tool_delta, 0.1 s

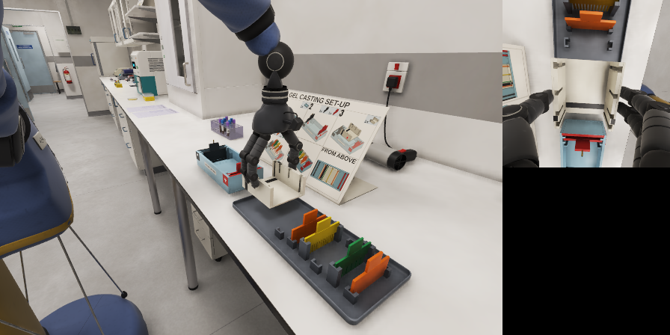R 55 276 570, 1 100 1, -85 1 -53, 109, tips 0 -67 177, 15 64 179, -15 64 179. Base. Camera 397, 0 42 91, 100 1 0

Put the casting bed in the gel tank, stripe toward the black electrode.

R472500459499500500485t500515500i500488500m500488500 B500500500
